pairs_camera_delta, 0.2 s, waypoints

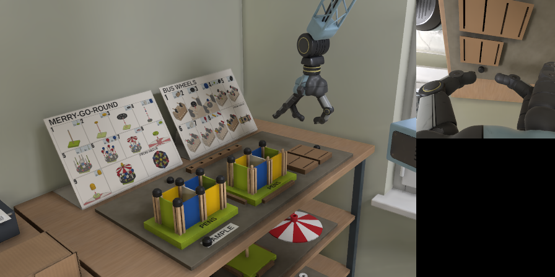R 368 -63 1469, 4 93 37, -78 -20 60, 36, tips 0 -31 158, 30 121 160, 0 29 160, -30 125 157. Camera 627, -5 -93 -36

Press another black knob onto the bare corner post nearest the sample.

position x=+32 y=+29 z=+36 rotation rx=-0.1 ry=+0.2 rz=-0.5 grip=+1 thumb thumb_x=+0 thumb_y=+0 thumb_z=+0 index index_x=+0 index_y=+3 index_z=-3 middle middle_x=+0 middle_y=+1 middle_z=+0 ring ring_x=+0 ring_y=+1 ring_z=+0
